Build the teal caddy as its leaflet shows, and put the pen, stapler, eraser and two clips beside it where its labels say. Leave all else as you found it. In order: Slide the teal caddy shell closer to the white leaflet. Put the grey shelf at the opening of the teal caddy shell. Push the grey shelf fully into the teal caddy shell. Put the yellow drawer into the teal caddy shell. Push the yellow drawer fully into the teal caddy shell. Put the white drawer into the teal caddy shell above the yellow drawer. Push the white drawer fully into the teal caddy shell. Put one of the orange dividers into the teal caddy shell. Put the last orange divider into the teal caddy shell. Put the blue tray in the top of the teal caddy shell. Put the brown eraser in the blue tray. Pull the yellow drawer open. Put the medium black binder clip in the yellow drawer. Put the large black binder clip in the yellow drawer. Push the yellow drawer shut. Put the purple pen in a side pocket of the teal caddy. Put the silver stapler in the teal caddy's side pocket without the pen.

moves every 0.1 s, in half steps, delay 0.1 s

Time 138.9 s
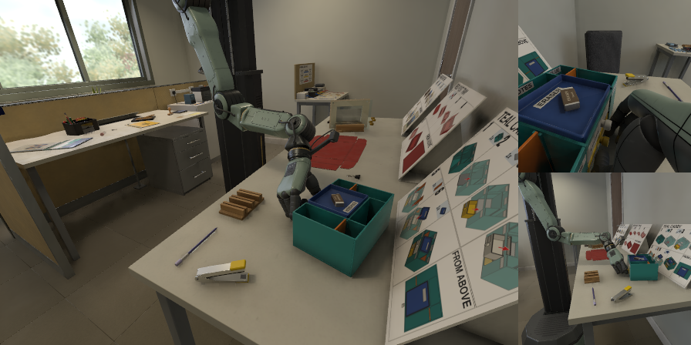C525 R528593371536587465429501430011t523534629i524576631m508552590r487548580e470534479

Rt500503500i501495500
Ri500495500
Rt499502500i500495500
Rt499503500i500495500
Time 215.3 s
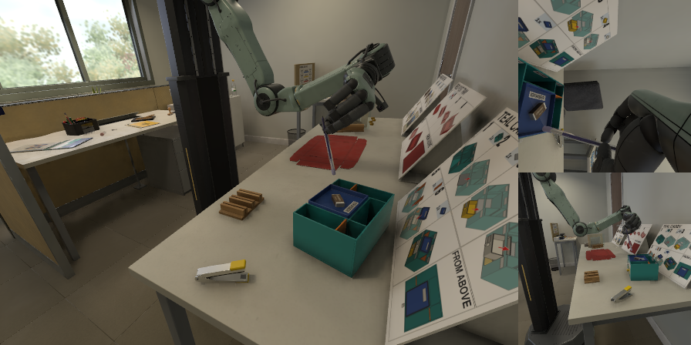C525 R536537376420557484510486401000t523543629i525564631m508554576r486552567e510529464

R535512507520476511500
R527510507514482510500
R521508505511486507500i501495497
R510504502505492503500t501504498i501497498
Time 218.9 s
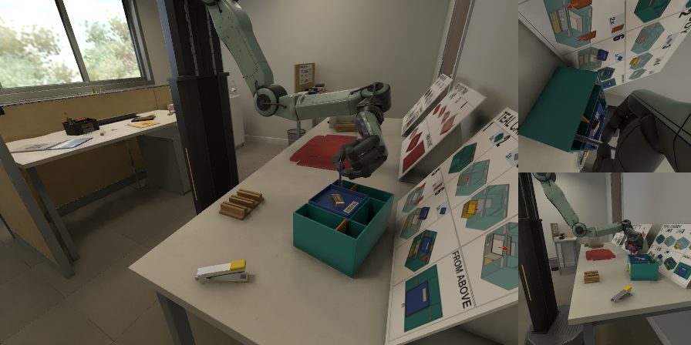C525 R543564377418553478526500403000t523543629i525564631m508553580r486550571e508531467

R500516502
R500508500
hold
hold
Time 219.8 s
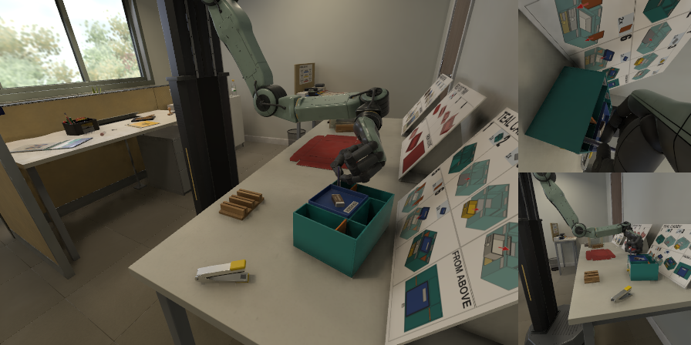C525 R542566377418554478526500403000t523542629i525565631m508553580r486550571e508531467

Rt499496500i499507500m500499504r500499503
Rt500493500i499509500m500499506r500499506
Rt500493500i499509499m500500507r500499506
Rt500497500m500500505r500499505
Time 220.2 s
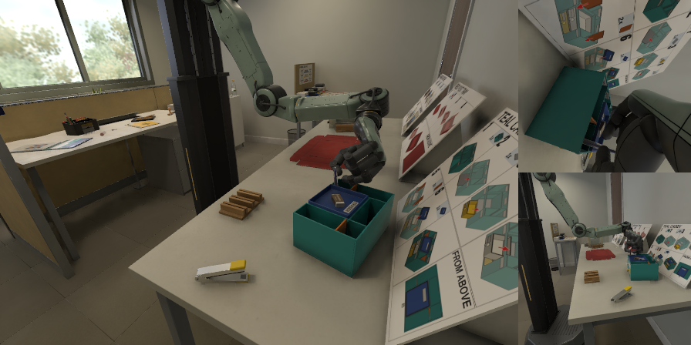C525 R542566377418554478526500403009t523535629i524575631m508552587r487549577e508531467

Ri499502500m500500503
Rt499502500m500500502r500500502
Rt500501500r500500501
Rt500501500
hold
R506492501
R517480504
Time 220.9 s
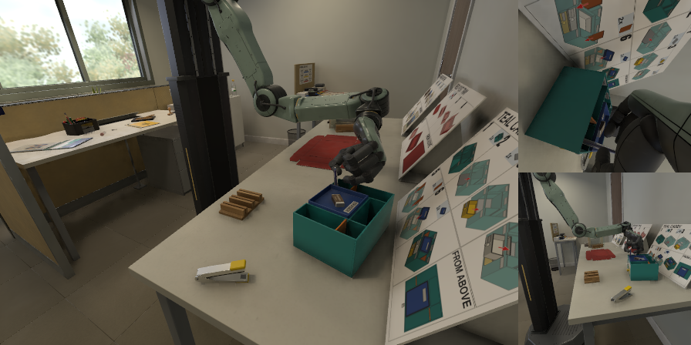C525 R543565377418553478526500403009t522536629i523576631m508552589r487548579e508531467

R527466507
R531458508
R533450508
R533444508
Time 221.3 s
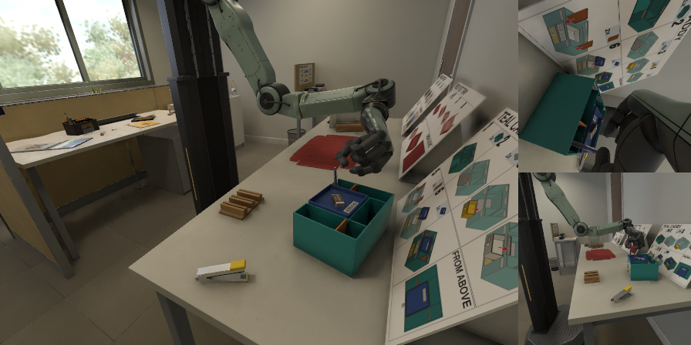C525 R549558378418554478526500403008t522536629i523576631m508552589r487548579e513528466

R529446509
R523456508
R516472504
R506488501
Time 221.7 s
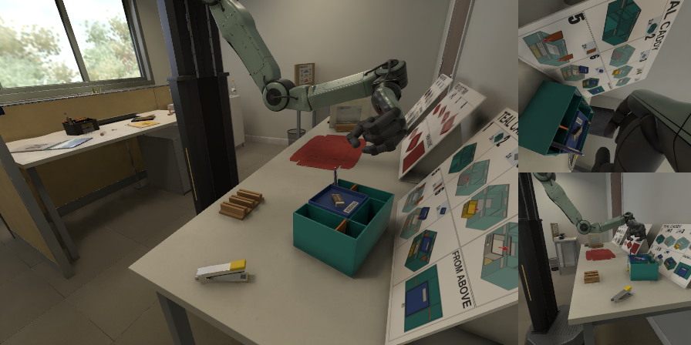C525 R554547380419554478526500403008t522536629i523576631m508552589r487548579e518525465

R500498500
hold
hold
Rt500499501i500502502
Rt501492509i498511512
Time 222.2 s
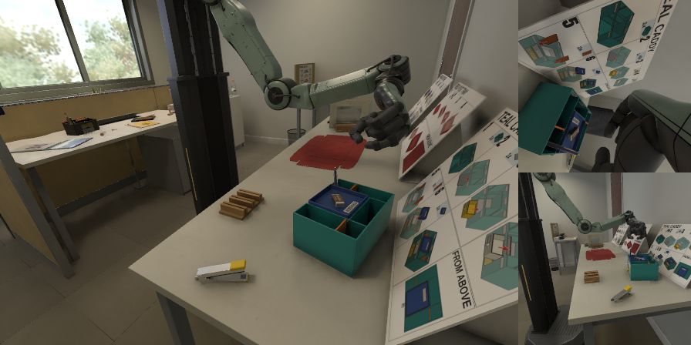C525 R555547380418554478526500403010t522536630i523578633m508552589r487548579e518525465

Rt500477519i496529519
Rt500461517i497540513
Rt500462508i499532504
Rt497476500i500514499
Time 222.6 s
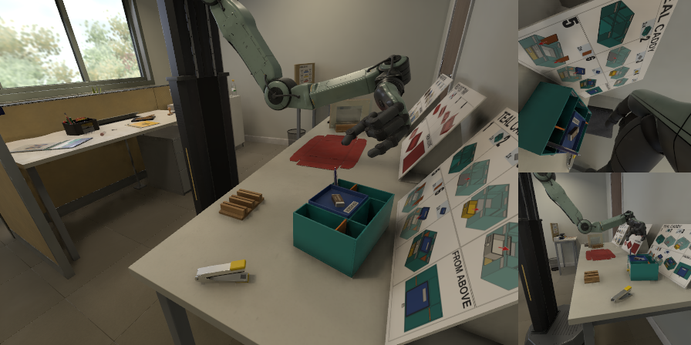C525 R555547380418554478526500403075t523492649i520621649m508552589r487548579e518525465

Rt497490498i500506499
hold
hold
hold
R474498487501502488500t500508501i500497501
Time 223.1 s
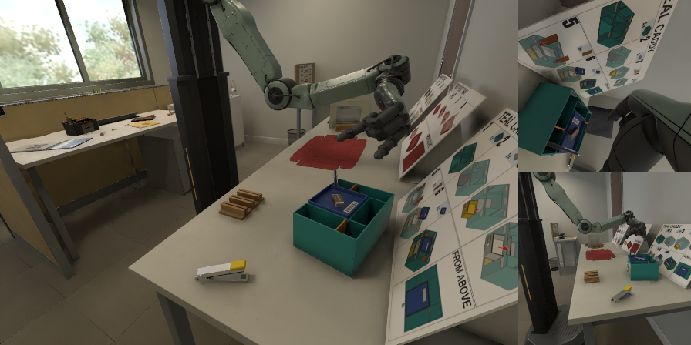C525 R555547380418554478526500403082t520487647i519625648m508552589r487548579e518525465

R446498476502504474500t500511501i500494501
R422498466505504464500t500512500i500491501
R409500461504504460500t499511500i500491500
R402506457505506456500t499511500i500491500
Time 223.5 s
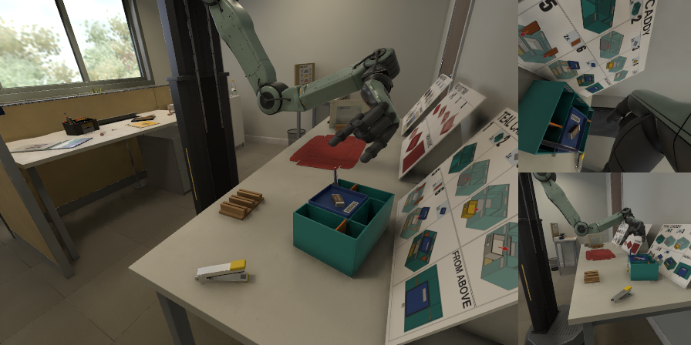C525 R543547375431570481523497403065t520500648i520616650m508552589r487548579e505531464

R398512456505506454500t500511500i500490500
R399516458505506454500t500511500i500490500
R405520460504506458500t500511500i500490500
R409520461502506459500t500510500i500490500
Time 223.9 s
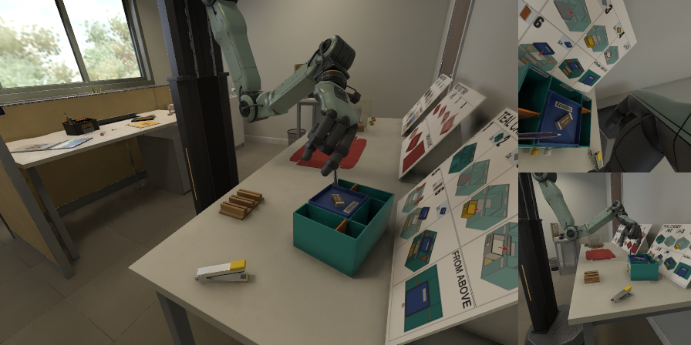C525 R519552364462592488517494402042t519516648i520601650m508552589r487548579e489536465

R412522464504506460500t500509500i500489500
R414524466503504462500t500508500i500489500
R414524464503504464500t500497500i500498500
R414526464503506462500t500502500i500496500m500500499r500500499
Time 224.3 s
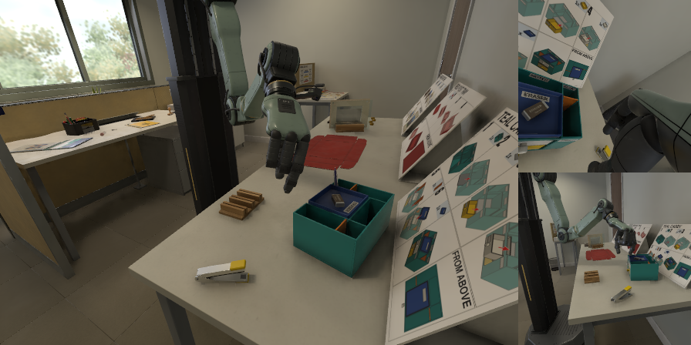C525 R502557357490599492512493401028t519524649i520590650m508552589r487548579e478538466

R414526464503506462500t500499500i500498500m500500501r500500501
R414526464503506462500t500504500i500495500m500500501r500500501
R412528464504506460500t500501500i500499500
R412530464504506460500t501500500
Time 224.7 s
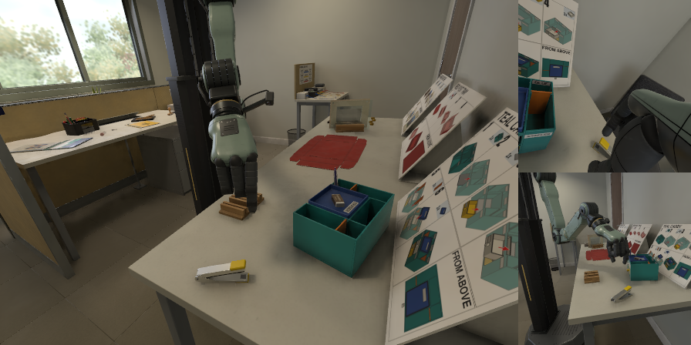C525 R486562350516599495506494400025t519525649i520587650m508552590r487548580e469537463

R409534461502506459500t500502500i500498500
R408538463504506460500t500503500i500497500m500500499r500500499
R418538467503504464500t500501500i500499500m500500499
R429538470502504467500t500501500i500499500
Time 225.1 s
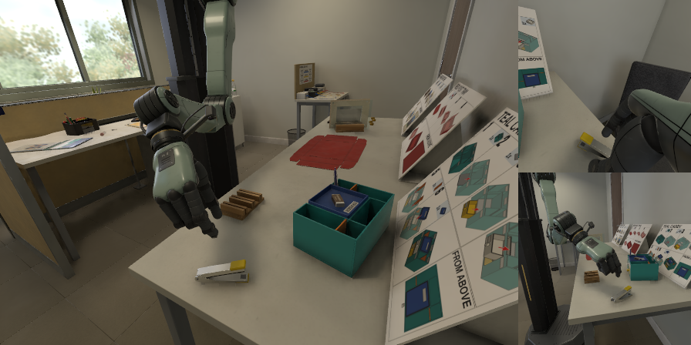C525 R466571341548588497501496400022t520527649i520585650m508552589r487548579e459533454

R435536473503506472500t500499500m500500501
R442534475502504476500t500502500i500498500
R450532477501504478500t500501500i500499500r500500501
R457526483503504480500
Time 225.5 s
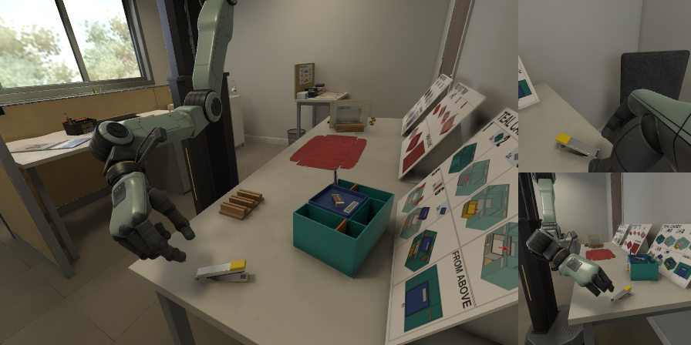C525 R455577336564577498498498400021t520527649i520584650m508552590r487548579e448527444

R464522487502504484500
R478514490
hold
hold
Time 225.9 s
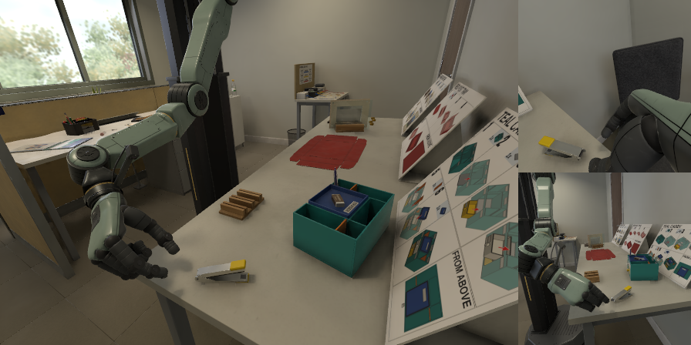C525 R448581333571570497496500400021t520528649i520584650m508552590r487548580e443522439

R501500502500500500500
hold
hold
R525502500
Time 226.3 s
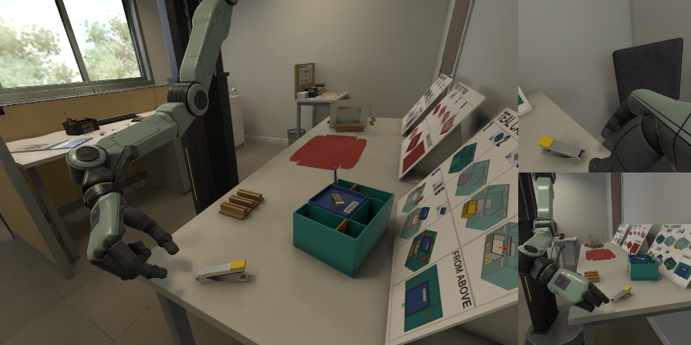C525 R448581333571570497496500400021t520528649i520584650m508552590r487548580e443522439

R550506498
R560512499500498502500
R556516498
R539526500
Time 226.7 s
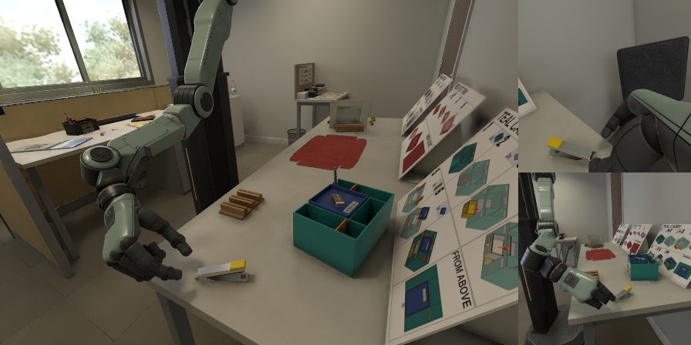C525 R459583333570571498497500400021t520528649i520584650m508552590r487548580e449525441

R521532499500500500500
R510534500
R506528500
R504516499
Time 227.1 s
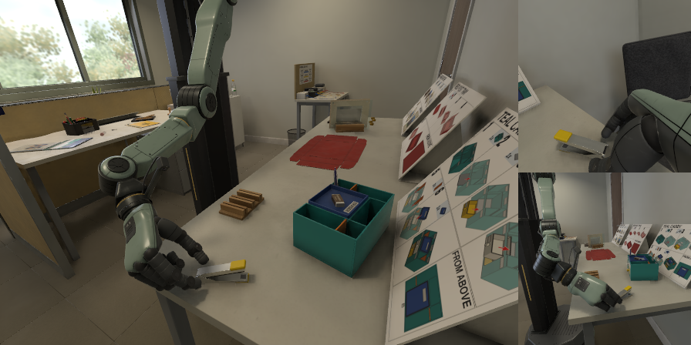C525 R463590333571571498497500400021t520528649i520584650m508552590r487548580e450524440

R502504500
hold
hold
Rt499501500i500498500
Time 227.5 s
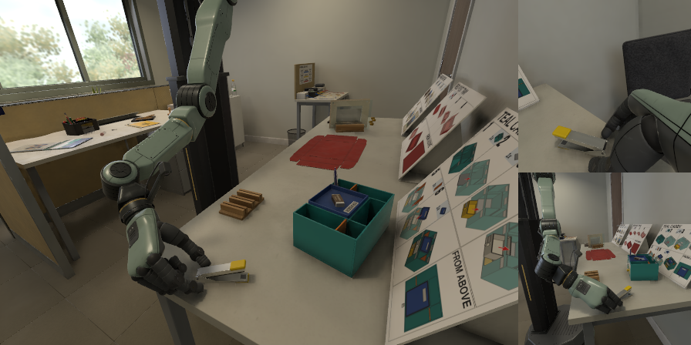C525 R463590333570571498497500400020t521528649i520584650m508552590r487548580e450524440

Rt499504500i500495500
Rt499508500i501492500
Rt499511500i501490500
Rt498511500i501489500
Rt498502499i500497499
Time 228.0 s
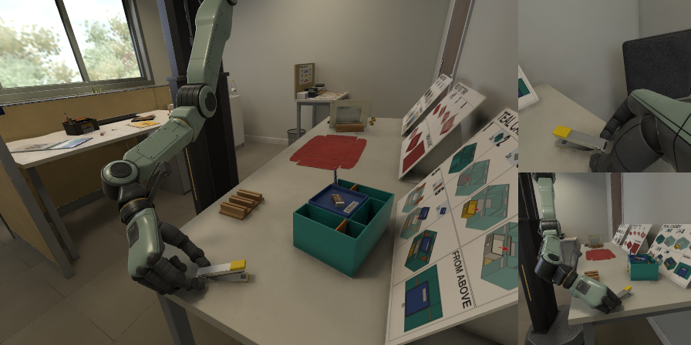C525 R463590333570571498497500400007t521537649i521575650m508552590r487548580e450524440

Rt499506497i501493497m500500497r500500497
Rt500512496i502488496m500499496r500500496
R500492500t499510498i501491498
R500482500t499505499i501496499m500500496r500500496
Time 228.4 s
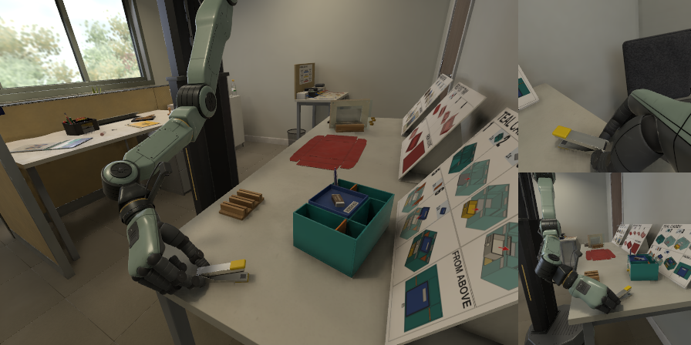C525 R463590333570571498497500400005t521538648i521573650m508552587r487548577e450524440

R500470500m500500496
R500460500m500500496r500500497
R502446500498498501500m500500496r500501497
R508436502495494503500t501508498i500492498m500500496r500501497
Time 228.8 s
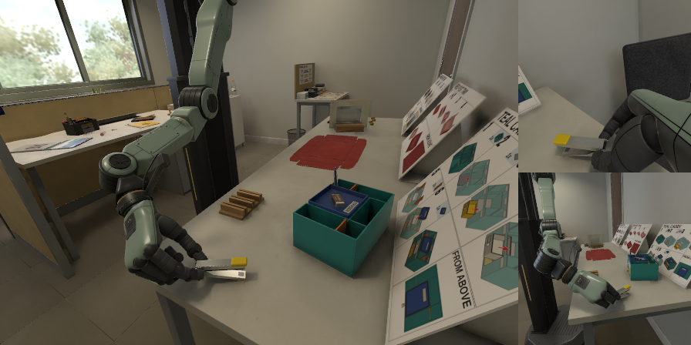C525 R463582333570571498497499400005t520538648i522573650m508552581r487549572e451527443

R522432503484482506500t502509498i501491498m500500496r500501497
R537436509472472512500t502511497i501490497m500501497r500501497
R547442512464464514500t502512497i502489497m500501498
R549444512461462515500t502514496i502487496m500502498r500501498
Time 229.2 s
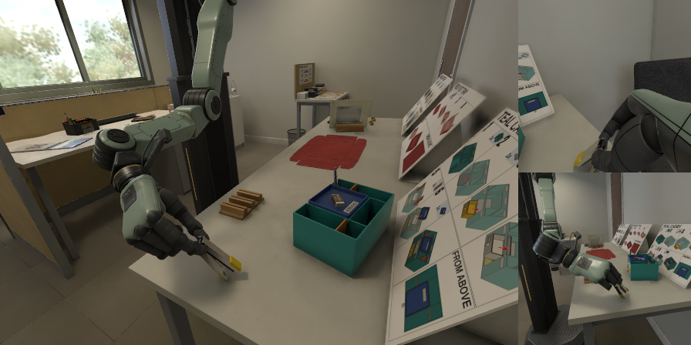C525 R469569334565576497513485402005t520538648i521572650m508553577r486550569e454529446

R549448512461460515500i502487496r500501499
R550452513459460515500r500501499
R549454512459460515500
R548456514461460515500
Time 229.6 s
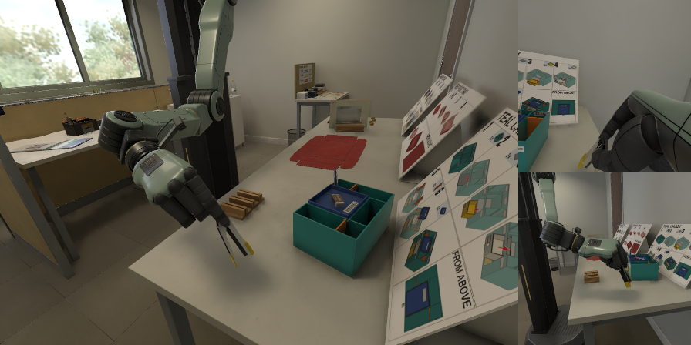C525 R479558337556582490543460419005t521539648i521573650m508554576r486551567e456529446

R550460515461460515500
R548464514461460515500
R549468512461460517500
R549472512459460515500
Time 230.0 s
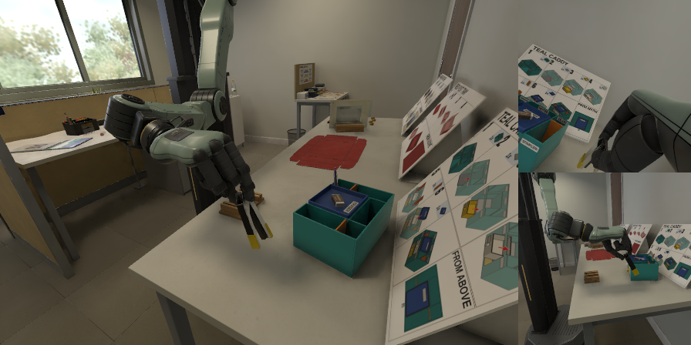C525 R490550339550585481570448450005t521539648i521573650m508554576r486552567e459528443

R548474514459460515500
R548476514461462515500
R548482514461462517500
R548486514461462517500
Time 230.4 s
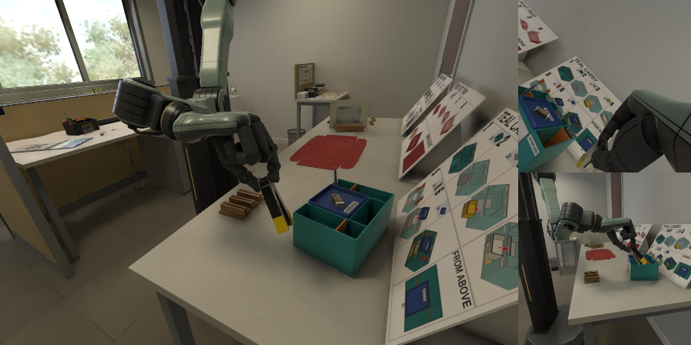C525 R501544342546582467586450495005t521539648i521573650m508554576r486552567e462527441

R548488514461460517500
R546492514461460517500
R546496514461462515500
R546500516463462516500
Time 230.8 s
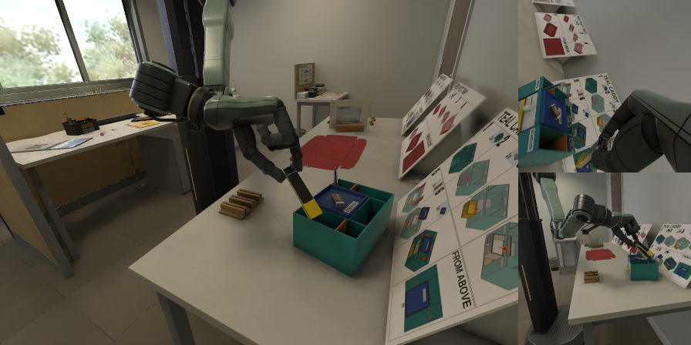C525 R511542344546578457588464530005t521539648i521573650m508554576r486552567e466526438

R542502513463464516500
R540504512465466516500
R534504511470470513500
R529502507475476510500
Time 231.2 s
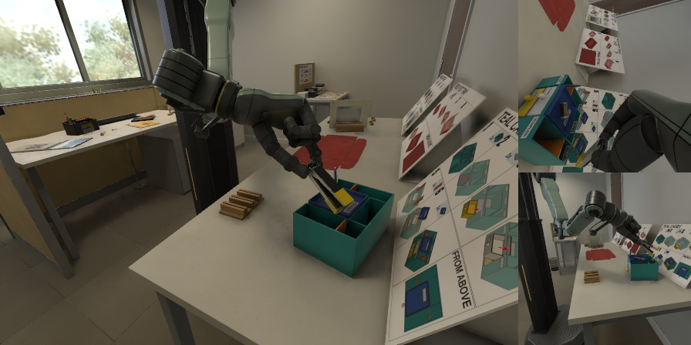C525 R520543347550570450579487560005t521539648i521573650m508554576r486552567e470525437

R521502505482482508500
R516502504488486505500
R508502502493492502500t502511497i502489496
R502500500498498501500t501507498i501493498
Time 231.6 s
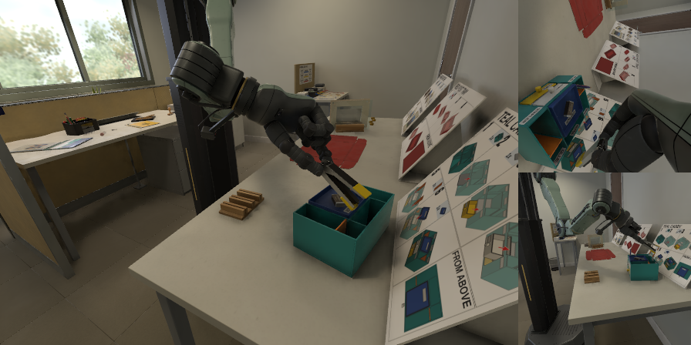C525 R525543348553566447571499571005t521539648i521573650m508554576r486552567e472525436

R500500502t501505499i501495499
Rr500500501
Ri501494498m500500501
hold
